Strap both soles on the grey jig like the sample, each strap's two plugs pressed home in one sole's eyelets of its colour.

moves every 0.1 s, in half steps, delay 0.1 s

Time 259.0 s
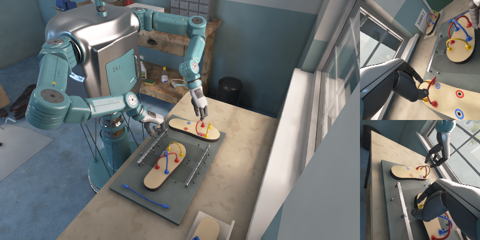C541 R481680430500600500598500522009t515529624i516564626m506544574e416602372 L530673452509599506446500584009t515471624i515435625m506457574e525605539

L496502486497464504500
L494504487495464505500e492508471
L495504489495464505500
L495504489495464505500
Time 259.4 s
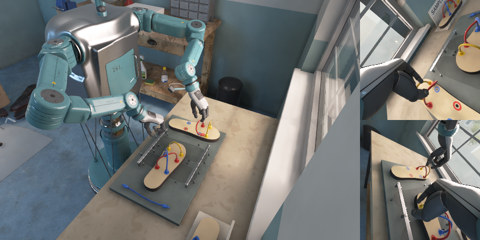C541 R481680430500600500598500522009t515529624i516564626m506544574e416602372 L529673449504600504426500567009t515471624i515435625m506457574e524607533

L494504487494464503500
L495504489494462503500
L495504491494468503500
L495504495496482502500
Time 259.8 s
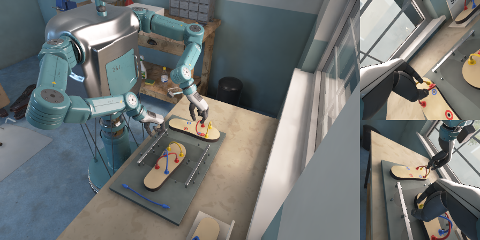C541 R481680430500600500598500522009t515529624i516564626m506544574e416602372 L528674446500600501411500545009t515471624i515435625m506457574e522610527

L498502498500494500500
hold
hold
L502512504
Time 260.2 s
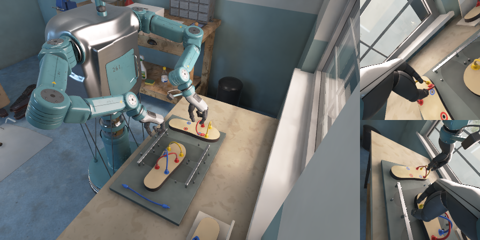C541 R481680430500600500598500522009t515529624i516564626m506544574e416602372 L527674446500600500408500540009t515471624i515435625m506457574e521611526

L503526508
L503534508e501510506
L503534506
L500526502
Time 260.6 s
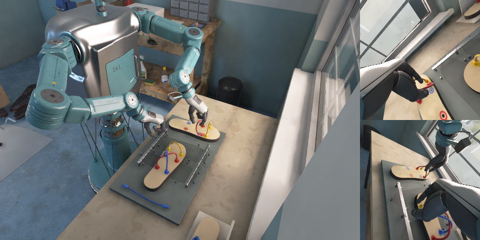C541 R481680430500600500598500522009t515529624i516564626m506544574e416602372 L528679447500600500409500540009t515471624i515435625m506457574e521612527

L498518500
hold
hold
hold
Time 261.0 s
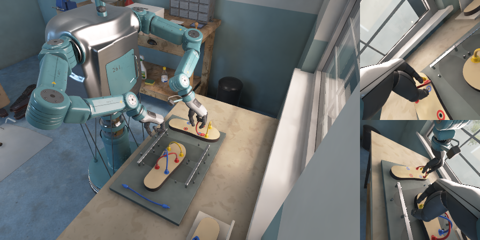C541 R481680430500600500598500522009t515529624i516564626m506544574e416602372 L528683447500600500409500540009t515471624i515435625m506457574e521614527

Lt500495500i500504500
hold
Li500505500
Lt500496500i501505500
Lt500496500i501505500
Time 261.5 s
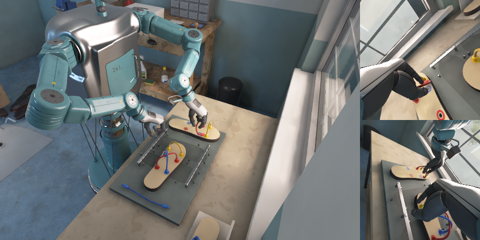C541 R481680430500600500598500522009t515529624i516564626m506544574e416602372 L528683447500600500409500541003t515466624i515439625m506457574e521614527

Lt500496500i501505500
Lt500496500i500505500
Lt500496500i500505500
Lt500496500i501505499
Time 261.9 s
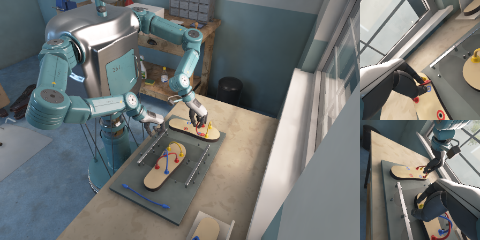C541 R481680430500600500598500522009t515529624i516564626m506544574e416602372 L528683447500600500409500540000t515462624i516445626m506457574e521614527

Lt500494500i501507499
Lt500493499i501507498
Lt500495498i500505498
Lt501490497i502510497m500500498
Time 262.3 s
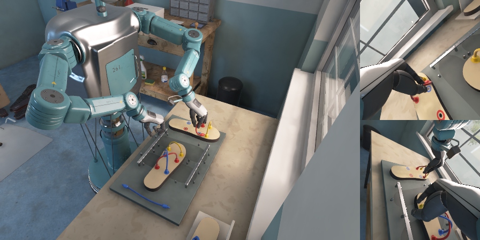C541 R481680430500600500598500522009t515529624i516564626m506544574e416602372 L528683447500600500409500540000t515462626i516446626m506457574e521614527

Lt501486495i502513495m500500497
Lt501484495m500500497
Lm500500497
Lm500500497
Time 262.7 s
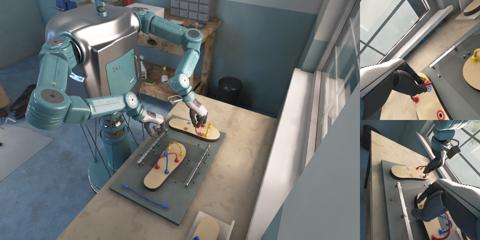C541 R481680430500600500598500522009t515529624i516564626m506544574e416602372 L528683447500600500409500540000t515460625i516448626m506457571e521614527

Lm500500497
Lm500500497
Lm500500497
Lm500500497
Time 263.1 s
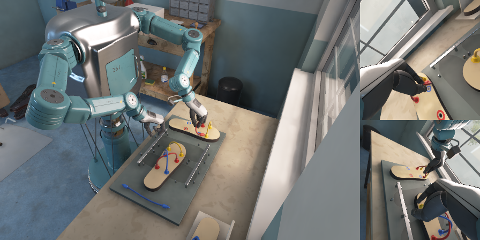C541 R481680430500600500598500522009t515529624i516564626m506544574e416602372 L528683447500600500409500540000t515460625i516448626m507456568e521614527

Lm500500497
Lm500500497
Lm500499498
hold
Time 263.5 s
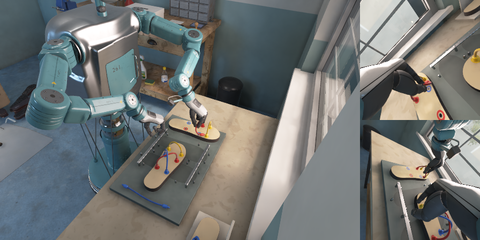C541 R481680430500600500598500522009t515529624i516564626m506544574e416602372 L528683447500600500409500540000t515460625i516448626m507456564e521614527

Lm500499499
L500492502
L501484504
L499476504
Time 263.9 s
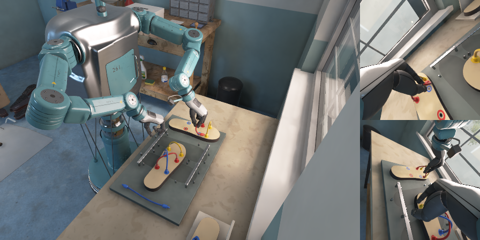C541 R481680430500600500598500522009t515529624i516564626m506544574e416602372 L528681448500600500409500540000t515460625i516448626m507455563e521614527

L497474504
L494484501
L490496497
L491502495
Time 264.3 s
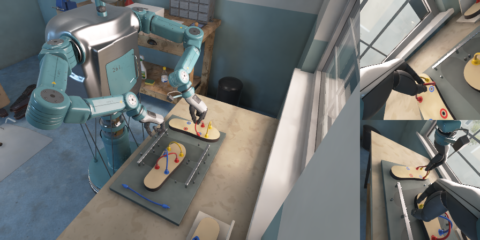C541 R481680430500600500598500522009t515529624i516564626m506544574e416602372 L527678448500600500409500540000t515460625i516448626m507455563e522612528

hold
hold
hold
hold
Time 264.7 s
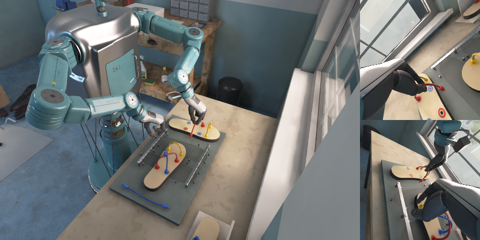C541 R481680430500600500598500522009t515529624i516564626m506544574e416602372 L526678448500600500409500540000t515460625i516448626m507455563e521612527

hold
hold
hold
hold
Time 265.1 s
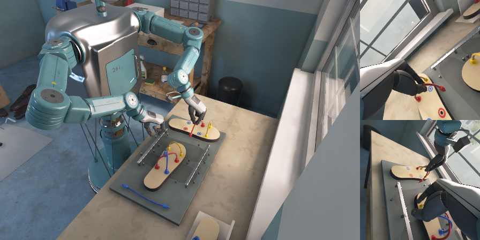C541 R481680430500600500598500522009t515529624i516564626m506544574e416602372 L526678448500600500409500540000t515460625i516448626m507455563e521612527

hold
hold
hold
hold
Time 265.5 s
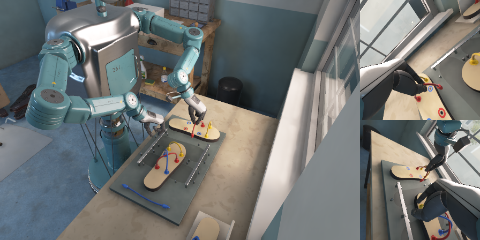C541 R481680430500600500598500522009t515529624i516564626m506544574e416602372 L526678448500600500409500540000t515460625i516448626m507455563e521612527

hold
L498500500495500505500
L498502500487500508500
L498506500481500512500
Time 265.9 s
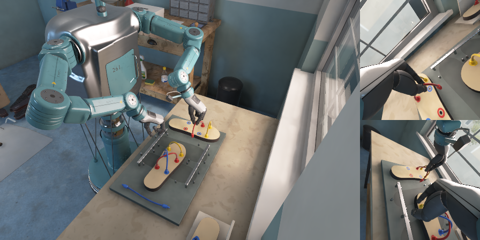C541 R481680430500600500598500522009t515529624i516564626m506544574e416602372 L526678448497600496409499540000t515460625i516448626m507455563e522613530

L498506498478500515500
L498508498476500517500e507514539
L498508500476500517500
L496510501476500517500
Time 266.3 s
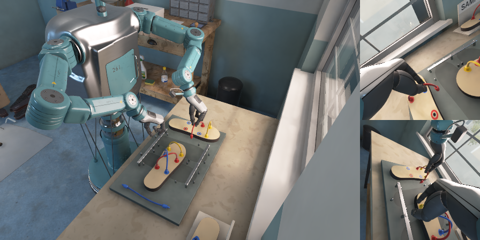C541 R481680430500600500598500522009t515529624i516564626m506544574e416602372 L525679447487598482409496541000t515460625i516448626m507455563e523616535

L496510499474500517500
L498514498474500517500
L498520500476500517500
L498524500480500515500
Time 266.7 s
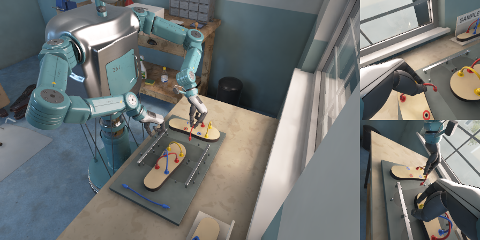C541 R481680430500600500598500522009t515529624i516564626m506544574e416602372 L524682446476590465410492542000t515460625i516448626m507455563e523621544

L498526500483500512500
L500522502
L500516502
L500508500
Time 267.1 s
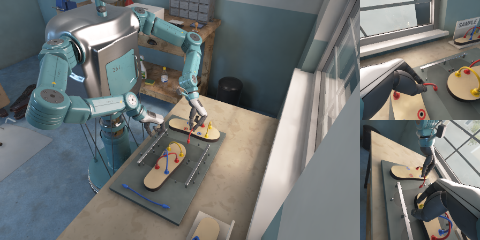C541 R481680430500600500598500522009t515529624i516564626m506544574e416602372 L524686446470585457410490543000t515460625i516448626m507455563e521627549

L500504500
hold
hold
Lt501489496i502511496m500500501
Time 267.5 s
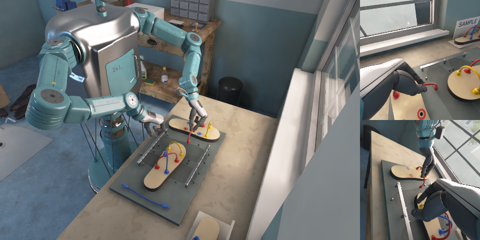C541 R481680430500600500598500522009t515529624i516564626m506544574e416602372 L524687446470585457410490543000t515460625i516448626m507455563e521627549

Lt501497498i501502499m500501505
Lt500507499i499492500m500501509
Lt500509500i499489500m500499508
Lt500510500i498489499m500500506
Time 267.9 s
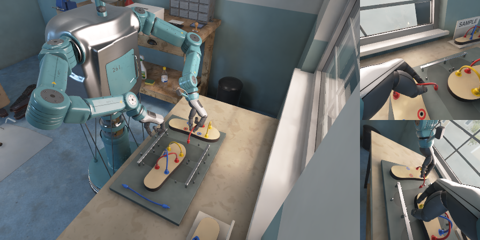C541 R481680430500600500598500522009t515529624i516564626m506544574e416602372 L524687446470585457410490543000t515463624i516444625m507456569e521627549

Lt500506500i499494500m500500502
Lt500502500m500500501
Lm500501501
L500498500496500502500e501496504
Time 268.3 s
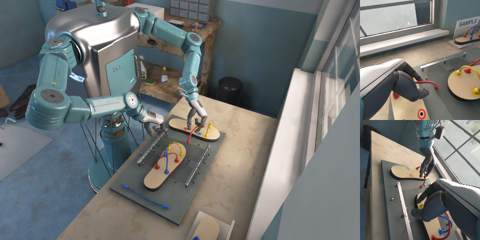C541 R481680430500600500598500522009t515529624i516564626m506544574e416602372 L524687446470585457410490543009t515471624i515436625m507456573e521627549

L502498502491500505500e500500512
L503496506483500510500
L503496508478500517500
L505494507472500520500
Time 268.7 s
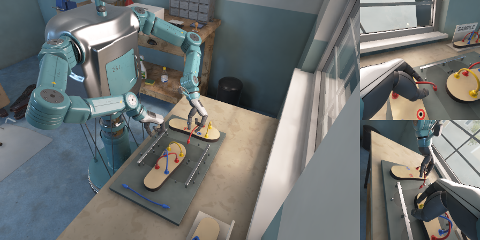C541 R481680430500600500598500522009t515529624i516564626m506544574e416602372 L524686446464577448411488544009t515471625i515436625m507457574e521628553

L505494507471500522500
L505490505472500520500
L502482504476500517500m499500500
L500472500489500507500
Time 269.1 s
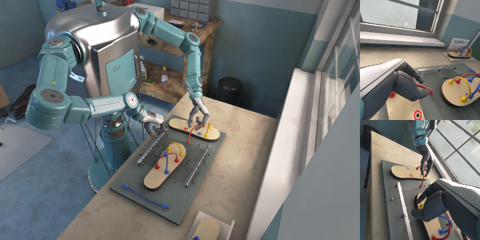C541 R481680430500600500598500522009t515529624i516564626m506544574e416602372 L524683447455562436413485547009t515471625i515436625m507457574e519631559

L497460492509498493500e515470492
L495456489520500485500e519458477
L495462489520500485500e517462476
L495476495515500490500
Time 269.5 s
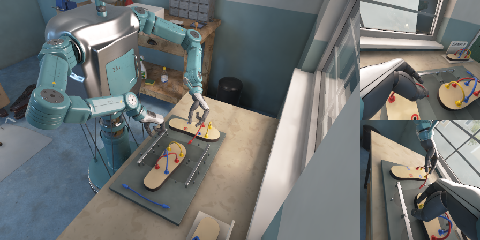C541 R481680430500600500598500522009t515529624i516564626m506544574e416602372 L524675446459569440412487545009t515471625i515436625m506457574e522624557

L498490498507500495500
hold
hold
hold
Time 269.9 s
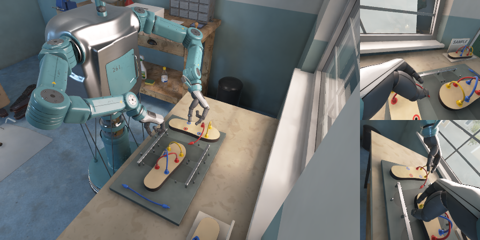C541 R481680430500600500598500522009t515529624i516564626m506544574e416602372 L524674445461572443412487545009t515471625i515436625m506457574e523623556

L503504494505514495500
L505508489511530491500
L508512483514542486500
L509514479516550482500
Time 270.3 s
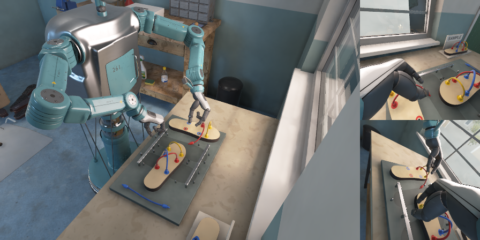C541 R481680430500600500598500522009t515529624i516564626m506544574e416602372 L524675444457576452418488556009t515471625i515436625m506457574e524619553

L513512478515556478500
L513512478513556474500
L509514477509556475500
L505516477507558475500
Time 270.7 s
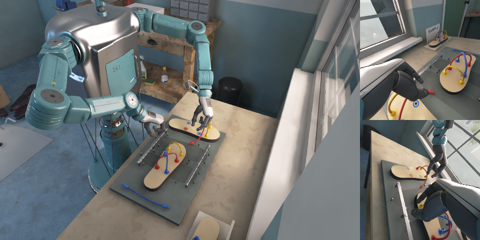C541 R481680430500600500598500522009t515529624i516564626m506544574e416602372 L527679440458588480447493585009t515471625i515436625m506457574e524611538

L505516479505558473500
L506516481502556471500
L504520483498554472500
L502524486497550476500
